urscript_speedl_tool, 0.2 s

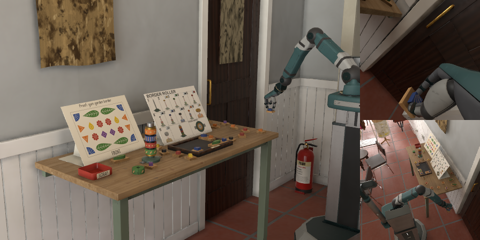R 613 600 2952, 12 98 16, -77 0 64, 10, tips 15 29 124, 15 63 126, 7 44 69. Base. Camera 674, 0 23 97, 100 0 0

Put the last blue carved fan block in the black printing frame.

speedl(in_tool([0.000, 0.000, 0.000, 0.00, 0.00, 0.00]), a=5)
rq_move(255)
set_thumb([0.000, 0.000, 0.000])
set_index([0.000, 0.000, 0.000])
set_middle([0.000, 0.000, 0.000])
set_base([0.130, 0.000, 0.00])
